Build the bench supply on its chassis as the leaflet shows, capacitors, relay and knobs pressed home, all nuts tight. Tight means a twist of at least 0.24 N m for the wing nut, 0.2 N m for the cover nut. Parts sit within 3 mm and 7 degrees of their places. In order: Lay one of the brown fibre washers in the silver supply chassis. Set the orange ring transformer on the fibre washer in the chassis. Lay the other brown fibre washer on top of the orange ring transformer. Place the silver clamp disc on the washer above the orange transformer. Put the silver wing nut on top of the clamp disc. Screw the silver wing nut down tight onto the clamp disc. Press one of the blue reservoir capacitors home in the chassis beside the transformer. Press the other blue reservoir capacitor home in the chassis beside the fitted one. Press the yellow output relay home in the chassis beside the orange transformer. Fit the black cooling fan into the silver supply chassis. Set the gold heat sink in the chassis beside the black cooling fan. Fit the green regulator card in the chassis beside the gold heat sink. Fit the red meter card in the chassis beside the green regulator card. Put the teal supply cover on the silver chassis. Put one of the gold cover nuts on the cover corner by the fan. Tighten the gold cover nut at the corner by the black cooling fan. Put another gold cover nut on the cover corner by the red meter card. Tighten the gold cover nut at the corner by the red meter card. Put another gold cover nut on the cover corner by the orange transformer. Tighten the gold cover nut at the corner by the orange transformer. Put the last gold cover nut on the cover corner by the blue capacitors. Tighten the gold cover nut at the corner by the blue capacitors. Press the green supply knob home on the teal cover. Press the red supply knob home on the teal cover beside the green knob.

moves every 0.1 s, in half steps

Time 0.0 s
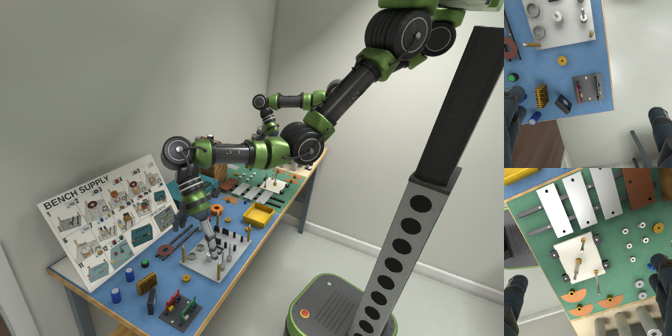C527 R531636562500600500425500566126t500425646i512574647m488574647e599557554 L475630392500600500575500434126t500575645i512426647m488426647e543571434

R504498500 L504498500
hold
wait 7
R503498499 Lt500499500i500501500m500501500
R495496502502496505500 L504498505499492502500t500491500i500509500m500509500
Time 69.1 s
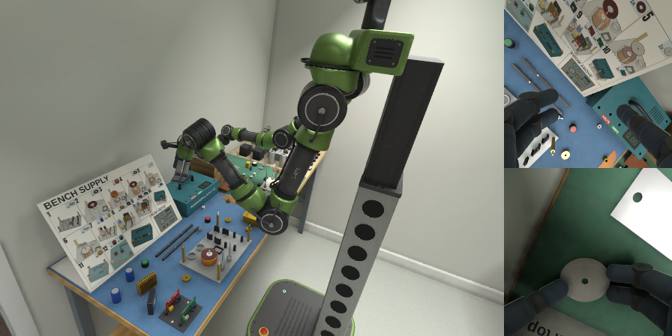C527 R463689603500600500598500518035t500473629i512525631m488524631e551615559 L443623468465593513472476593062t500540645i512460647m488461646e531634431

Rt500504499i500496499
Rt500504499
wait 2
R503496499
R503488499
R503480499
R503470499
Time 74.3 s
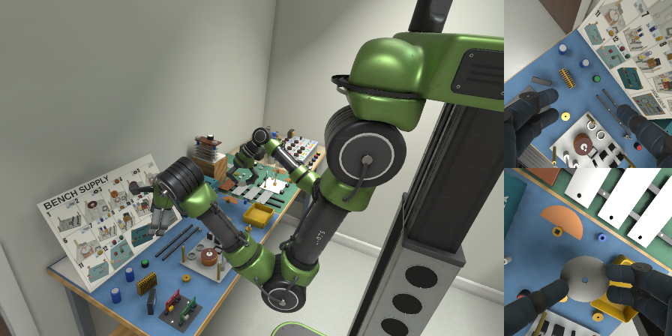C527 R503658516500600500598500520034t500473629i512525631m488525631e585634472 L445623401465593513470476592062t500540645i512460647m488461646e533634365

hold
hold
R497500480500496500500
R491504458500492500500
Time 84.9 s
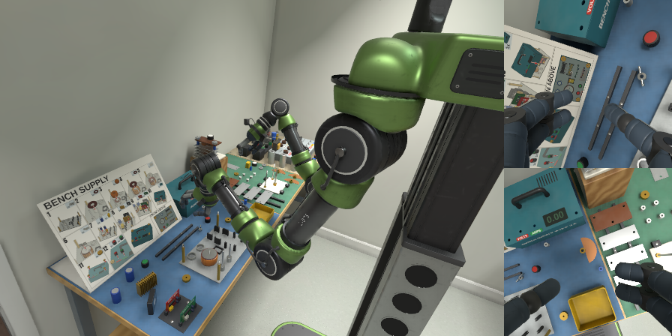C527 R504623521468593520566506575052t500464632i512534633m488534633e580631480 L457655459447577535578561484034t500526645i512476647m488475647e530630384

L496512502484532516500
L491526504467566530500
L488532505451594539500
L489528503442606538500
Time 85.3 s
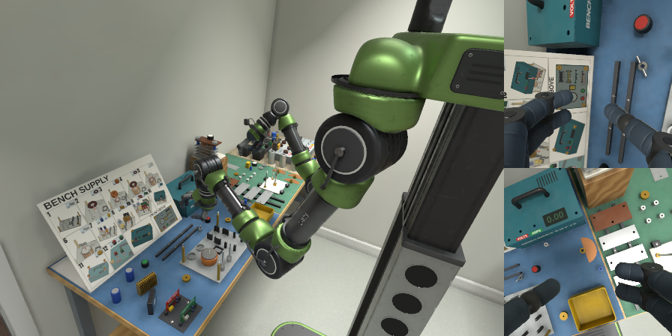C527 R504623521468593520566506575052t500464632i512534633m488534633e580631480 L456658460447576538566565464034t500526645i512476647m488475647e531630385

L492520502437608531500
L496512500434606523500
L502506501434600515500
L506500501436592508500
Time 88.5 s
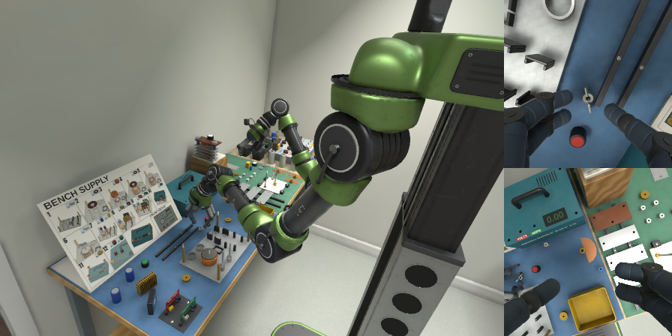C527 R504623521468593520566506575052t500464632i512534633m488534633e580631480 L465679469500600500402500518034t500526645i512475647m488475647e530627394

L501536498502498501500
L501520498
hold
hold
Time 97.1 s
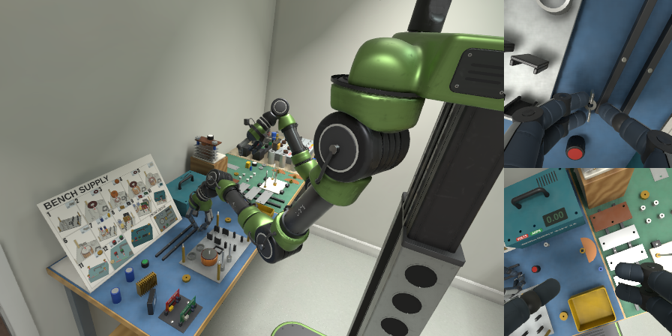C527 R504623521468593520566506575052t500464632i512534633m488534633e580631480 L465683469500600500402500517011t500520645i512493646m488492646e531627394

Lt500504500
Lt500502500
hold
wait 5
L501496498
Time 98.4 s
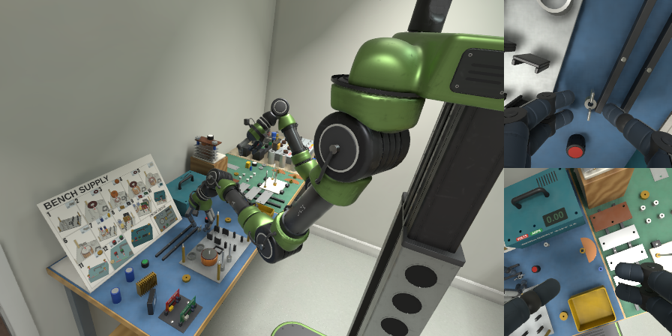C527 R504623521468593520566506575052t500464632i512534633m488534633e580631480 L465682469500600500402500517030t500524645i512477647m488477647e531627394

hold
L499500502t500499500i500502500m500502500
L497500505t500495500i500505500m500505500
L497500505
Lt500497499i500503499m500503499
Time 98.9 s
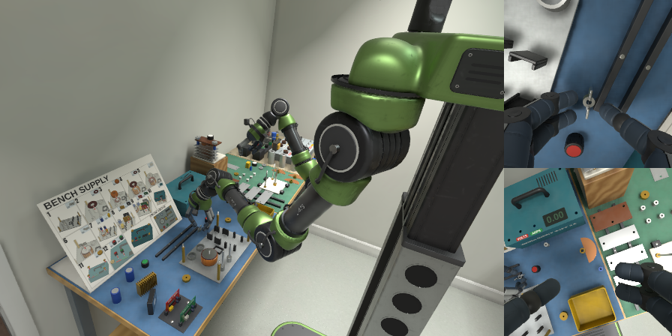C527 R504623521468593520566506575052t500464632i512534633m488534633e580631480 L464682470500600500401500517022t500520645i512481647m488481647e530627395

Lt500486495i500511496m500511496
Lt500495499i500504499m500504499
Lt500489496i500509497m500509497
Lt500507503i500495502m500495502
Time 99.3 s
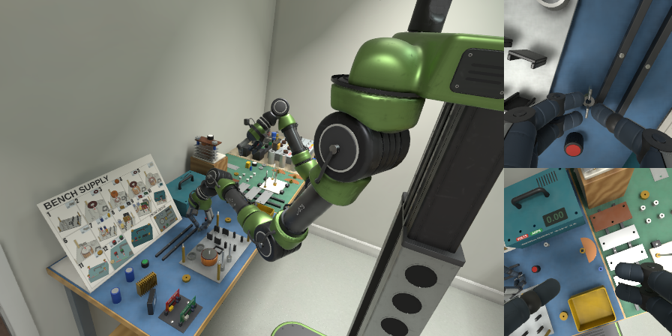C527 R504623521468593520566506575052t500464632i512534633m488534633e580631480 L464682470500600500402500517005t500511642i512489644m488489644e530627395

Lt500501503i500500502m500500502
hold
Lt500497501i500503501m500503501
Lt500495500i500504500m500504500
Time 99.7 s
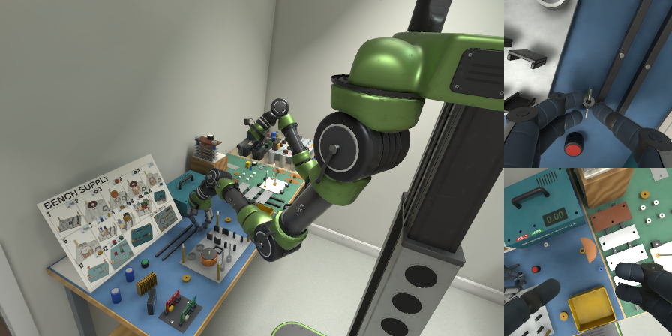C527 R504623521468593520566506575052t500464632i512534633m488534633e580631480 L464682470500600500401500517008t500513646i512488646m488488647e530627395

Lt500495500i500505500m500505500
Lt500495500i500505500m500505500
Lt500495500i500505500m500505500
Li500505500m500505500
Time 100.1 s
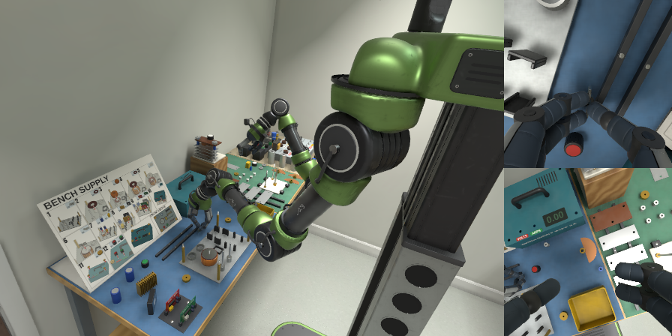C527 R504623521468593520566506575052t500464632i512534633m488534633e580631480 L464682470500600500401500517000t500508646i512493647m488492647e530627395

Lt500497498i500502499m500502499
Lt500496497i500502498m500502498
Lt500494497i500504498m500504498
Lt500495499
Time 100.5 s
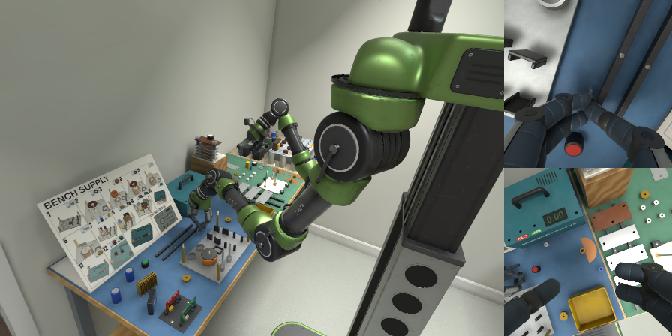C527 R504623521468593520566506575052t500464632i512534633m488534633e580631480 L464682470500600500401500517000t500505644i512494646m488494646e530627395

hold
L501500498
hold
L504502505
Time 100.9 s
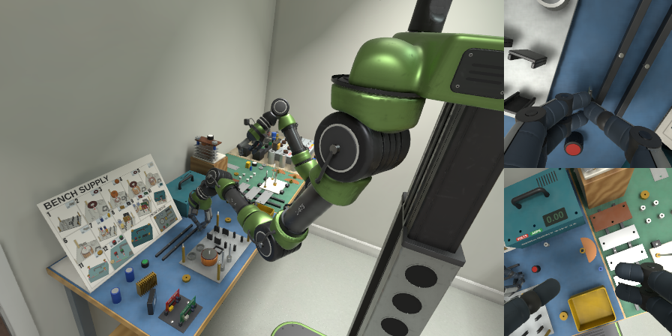C527 R504623521468593520566506575052t500464632i512534633m488534633e580631480 L464682470500600500401500517000t500504645i512494646m488494646e530627395

L506502510
L507502516
L509502517
L505502519
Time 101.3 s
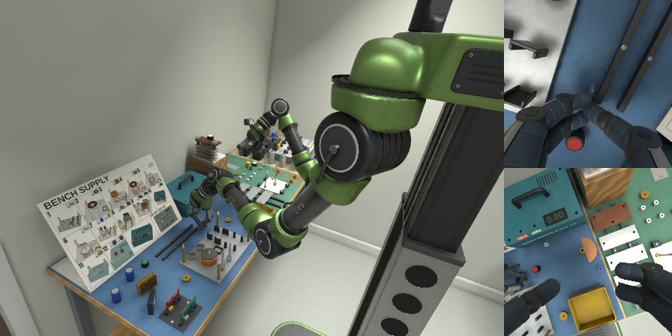C527 R504623521468593520566506575052t500464632i512534633m488534633e580631480 L465682472500600500401500517000t500504645i512495646m488494646e530626396

L504502521
L503502520
L502502517
L500502512
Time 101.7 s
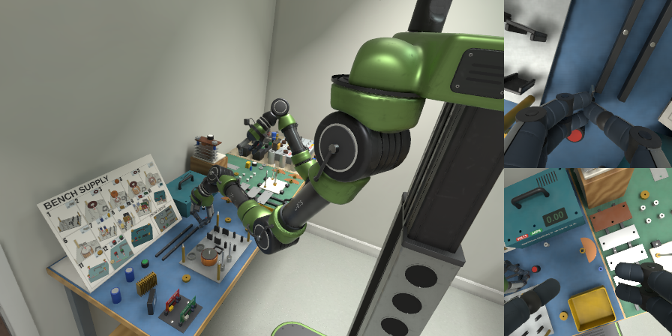C527 R504623521468593520566506575052t500464632i512534633m488534633e580631480 L465682476500600500401500517000t500504645i512495646m488494646e529625399

hold
hold
hold
Lt500498499
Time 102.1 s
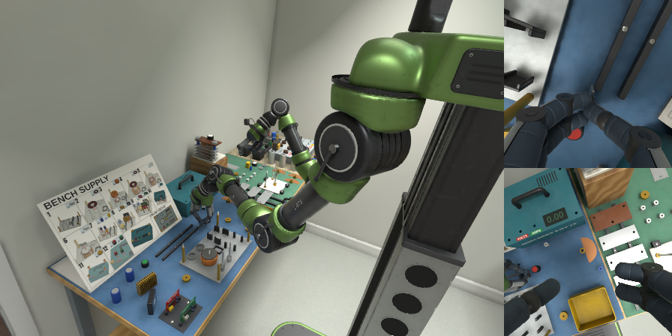C527 R504623521468593520566506575052t500464632i512534633m488534633e580631480 L465682476500600500401500517000t500504645i512495646m488494646e528624400

Lt500503500i500498500m500498500
Lt500512501i500489501m500490501
Lt500518501i500484501m500484501
Lt500517501i500486501
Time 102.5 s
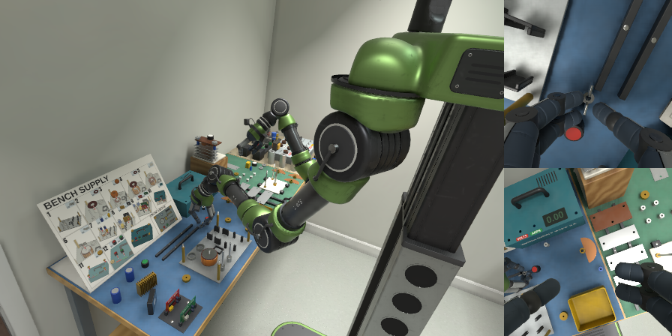C527 R504623521468593520566506575052t500464632i512534633m488534633e580631480 L465682476500600500401500517010t500514646i512487647m488487647e528624400

Lt500510500i500491500m500491500
Lt500504500
Lt500501500
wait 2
L499500493500504500500
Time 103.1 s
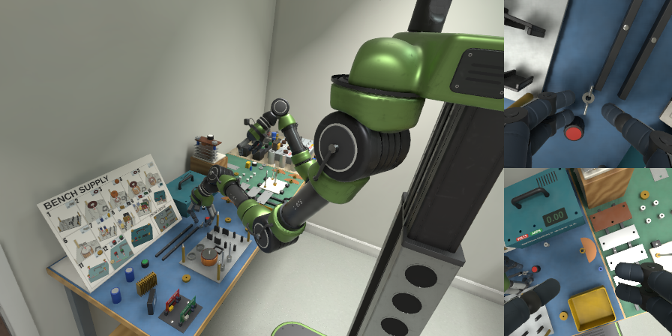C527 R504623521468593520566506575052t500464632i512534633m488534633e580631480 L465682476500600500401500517028t500523646i512478647m488478647e529624400

L499502490500508500500
L498502487500510500500
L498502487500512500500
hold
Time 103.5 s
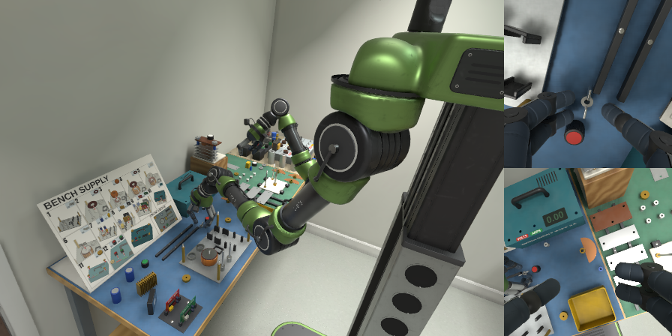C527 R504623521468593520566506575052t500464632i512534633m488534633e580631480 L465683475500600500402500521028t500523646i512478647m488478647e529625398

hold
L500500496
hold
hold
Lt500495500i500505500m500506500
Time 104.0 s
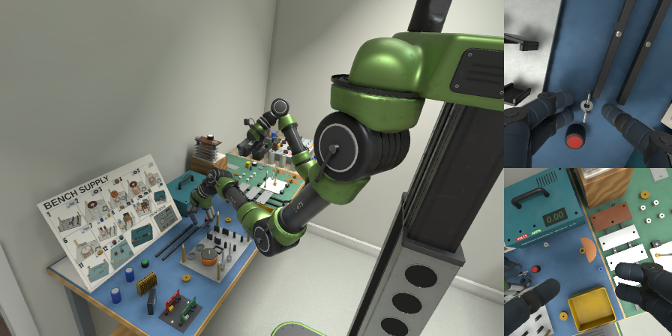C527 R504623521468593520566506575052t500464632i512534633m488534633e580631480 L464683474500600500403500524028t500523646i512478647m488478647e529625398

hold
Lt500495500i500505500m500506500
Lt500495500i500505500m500506500
Lt500495500i500505500m500506500
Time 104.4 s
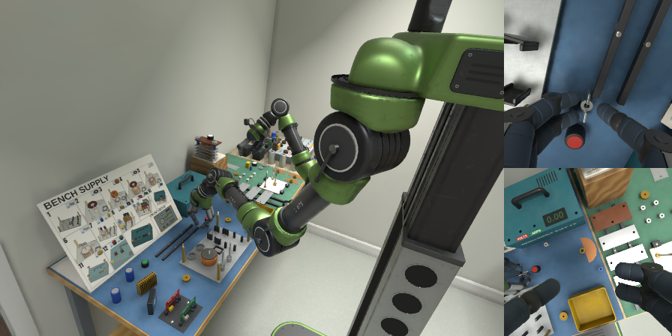C527 R504623521468593520566506575052t500464632i512534633m488534633e580631480 L464683474500600500403500524017t500518646i512483647m488484647e529625397

Lt500495500i500505500m500506500
Lt500495500i500505500m500506500
Lt500495500i500505500m500506500
Lt500495500i500505500m500506500
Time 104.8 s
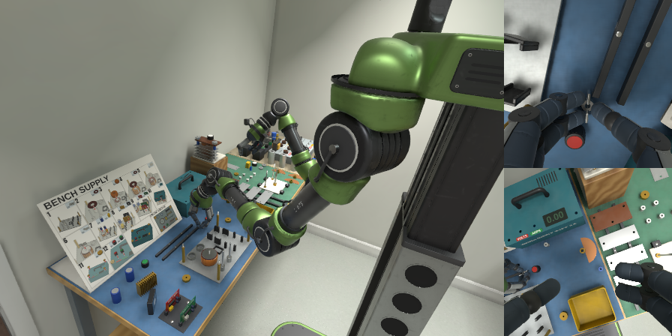C527 R504623521468593520566506575052t500464632i512534633m488534633e580631480 L464683474500600500403500524006t500512646i512488647m488490647e529625398

Lt500494500i500505500
Li500505500
Lt500497498i500502499m500504498
Lt500496497i500503498m500505497
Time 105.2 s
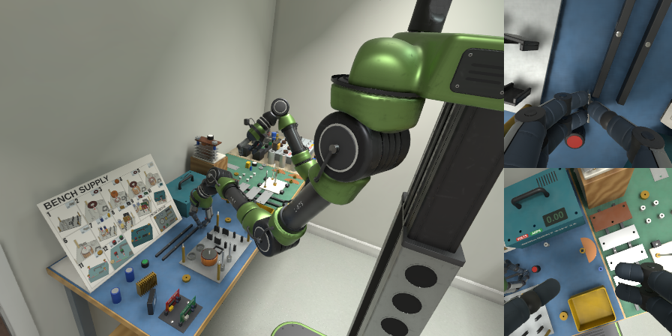C527 R504623521468593520566506575052t500464632i512534633m488534633e580631480 L464683474500600500403500524000t500509646i512492648m488493648e529625398

hold
Lm500503498
hold
L501496498
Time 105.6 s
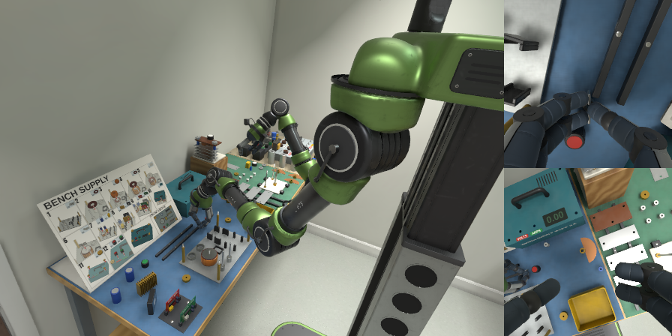C527 R504623521468593520566506575052t500464632i512534633m488534633e580631480 L464683474500600500403500524000t500509645i512492647m488494647e529625398

L501484498
L501470498
L501448498
L502434497
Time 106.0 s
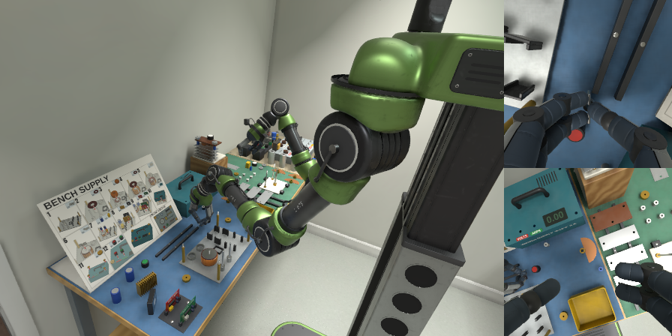C527 R504623521468593520566506575052t500464632i512534633m488534633e580631480 L464679474500600500403500524000t500508645i512492647m488494646e529625398

L502432497
L502442497
L501462498
hold
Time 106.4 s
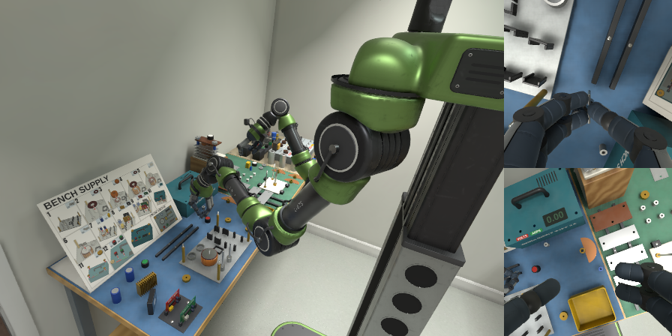C527 R504623521468593520566506575052t500464632i512534633m488534633e580631480 L464670474500600500403500524000t500508645i512492647m488494646e529625398

L501492498
hold
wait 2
R502496497 L500496496
R502488497e499488502 L499488497e497488501
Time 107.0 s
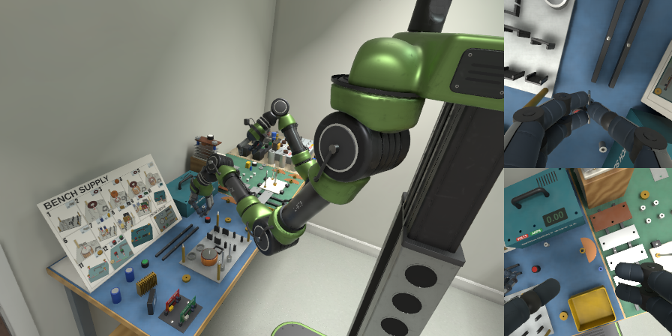C527 R504623521468593520566506575052t500464632i512534633m488534633e580631480 L464669474500600500403500524000t500508645i512492647m488494646e529625398

R501474498e499476502 L501474498e497474501
R501458498e499460502 L501460498e499458502
R501446498e496448502 L502446497e499450502
R502434497e493442505 L502434497e497444501
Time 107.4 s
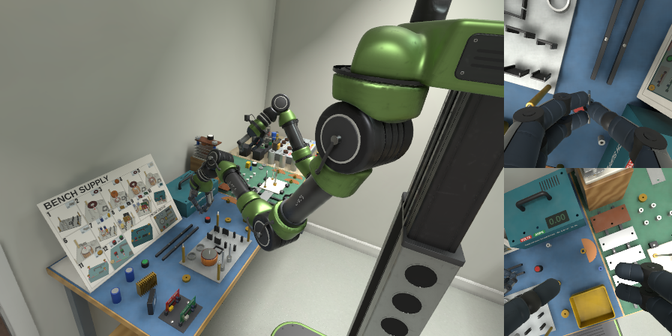C527 R504619521468593520566506575052t500464632i512534633m488534633e580626480 L464665474500600500403500524000t500508645i512492647m488494646e529620398

R502432497e493440505 L502432497e496442502
R502434497e495442504 L501436498e496442502
R502440497e496442502 L501440498e496442502
R501442498e499444502 L501442498e497442501
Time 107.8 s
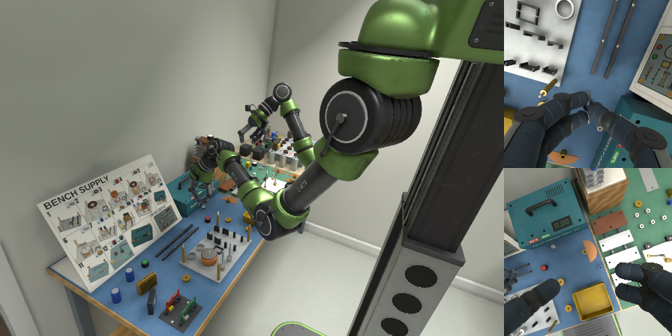C527 R504607521468593520566506575052t500464632i512534633m488534633e579617481 L464653474500600500403500524000t500508645i512492647m488494646e528611398

R501442498e499442502 L501440498e497442501
R501442498e499442502 L501440498e497442501
R502444497e500444500 L501444498e497442501
R502444497e500444500 L501444498e497444501
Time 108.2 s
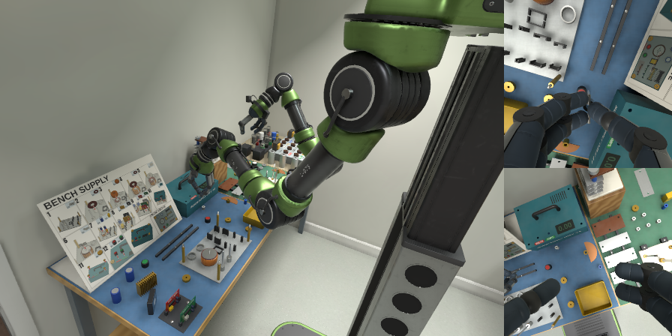C527 R504598521468593520566506575052t500464632i512534633m488534633e579608481 L464644474500600500403500524000t500508645i512492647m488494646e528602398

R502446497e500444500 L501446498e497444501
R502442497e497444501 L501442498e497444501
R502444497e499444502 L502444497e497444501
R502442497e497444501 L502442497e497444501
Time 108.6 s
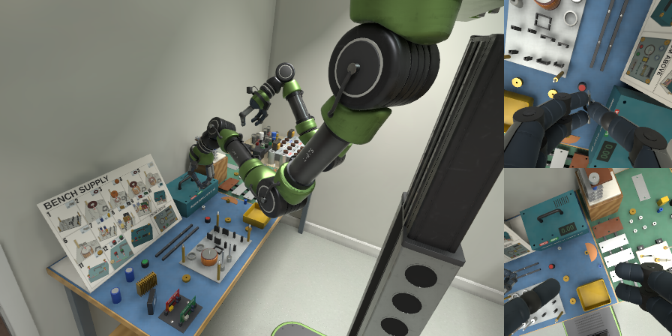C527 R504589521468593520566506575052t500464632i512534633m488534633e579599481 L464635474500600500403500524000t500508645i512492647m488494646e528593398

R501444498e500444500 L502446497e497444501
R501446498e500444500 L501446498e497442501
R499452497e504446498 L501452498e497442501
R500462496e506454494 L501462498e498450499
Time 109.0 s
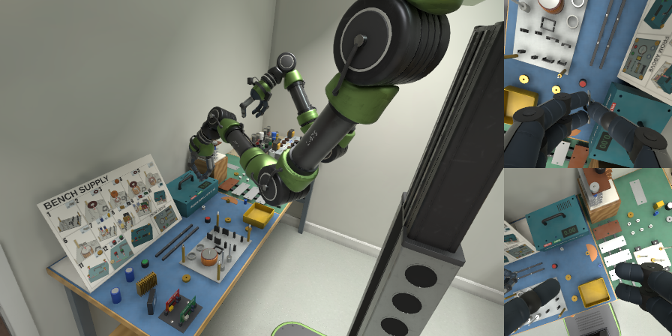C527 R504582521468593520566506575052t500464632i512534633m488534633e579590481 L464628474500600500403500524000t500508645i512492647m488494646e529584398

Re505470496 L502476497
R502488497
hold
Li500504498m500503499
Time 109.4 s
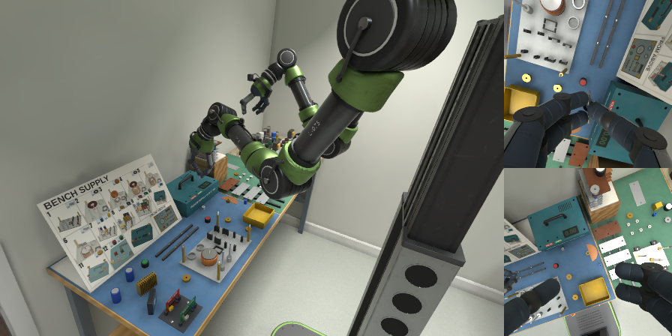C527 R504578521468593520566506575052t500464632i512534633m488534633e580586480 L465624474500600500403500524000t500508645i512492647m488494646e529580398

hold
hold
L504508484500498500500
L511524469500494500500
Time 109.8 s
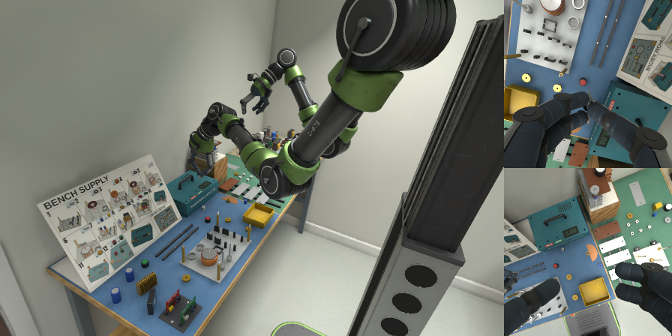C527 R504578521468593520566506575052t500464632i512534633m488534633e580586480 L465624474500600500403500524000t500508645i512492646m488494647e529580398

L518546444500490500500
L526562425500486500500
L531578409500482500500
L535586401500482500500
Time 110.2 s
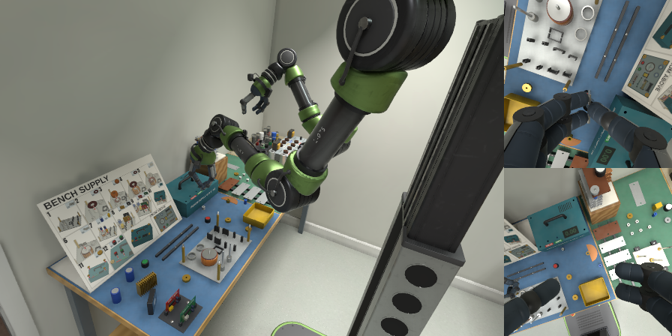C527 R504578521468593520566506575052t500464632i512534633m488534633e580586480 L468633464500600500401500517000t500508645i512492646m488494647e534585389

L537590397500480500500
L536590396500480500500
L536590396500480500500
L536590396500480500500
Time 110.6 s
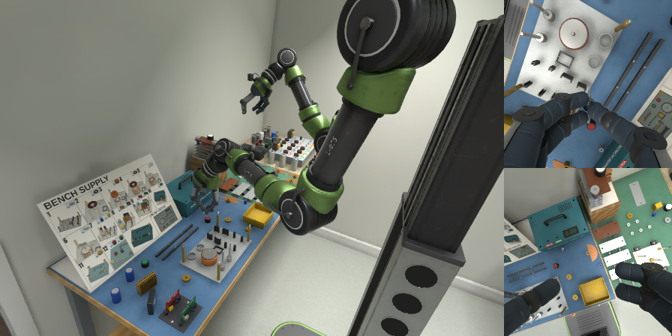C527 R504578521468593520566506575052t500464632i512534633m488534633e580586480 L473646450500600500400500508000t500508645i512492646m488494647e542589377

L535588401500480500500
L534582407500482500500
L527566423500486500500
L521550443500490500500
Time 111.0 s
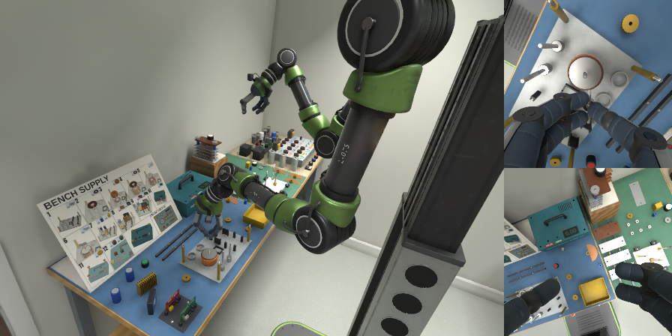C527 R504578521468593520566506575052t500464632i512534633m488534633e580586480 L478662433500600500400500496000t500508645i512492646m488494647e548591367

L512528466
hold
hold
hold
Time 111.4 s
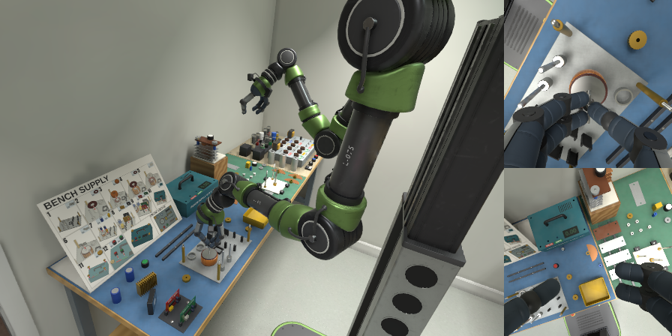C527 R504578521468593520566506575052t500464632i512534633m488534633e580586480 L480665429500600500400500493000t500508645i512492646m488494647e550591364

hold
L503508499
L504516498
L504520498
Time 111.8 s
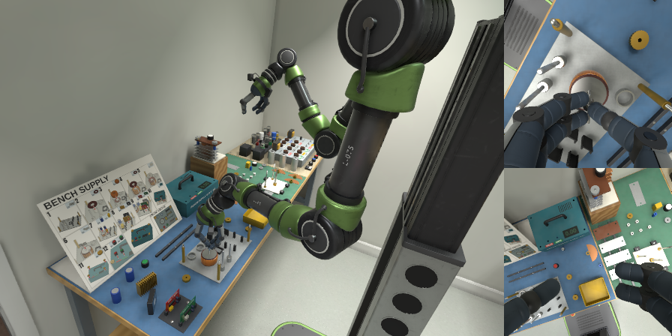C527 R504578521468593520566506575052t500464632i512534633m488534633e580586480 L480667429500600500400500494000t500508645i512492646m488494647e550591364

L503518499
L501514498
L501510498
L501506498
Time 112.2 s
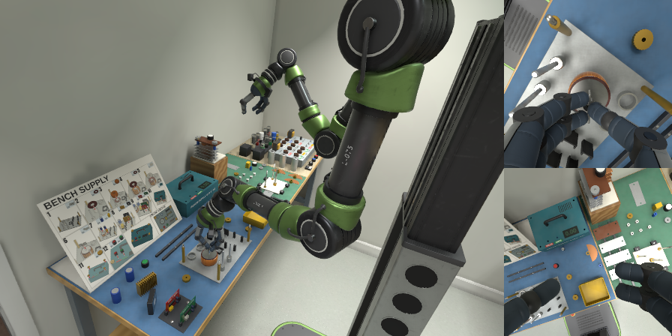C527 R504578521468593520566506575052t500464632i512534633m488534633e580586480 L480670429500600500400500494000t500508645i512492646m488494647e550591365

hold
hold
hold
L501504498
L501508498
